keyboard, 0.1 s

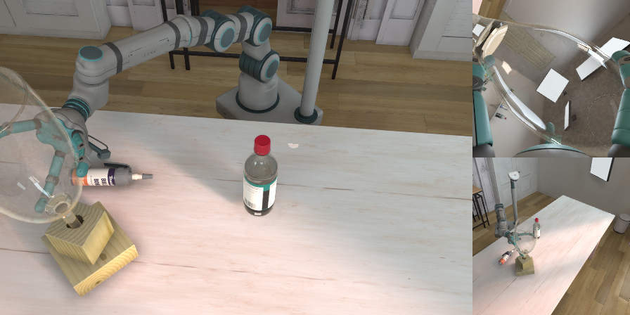R -408 691 506, -19 -8 -98, 21 -98 4, 184, tips 0 -112 174, 102 57 172, -95 52 177. Camera 1063, 0 78 62, 100 1 0

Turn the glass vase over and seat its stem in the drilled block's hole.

> a1 thumb 0 -3 -1 index 2 2 -1 middle -1 1 0
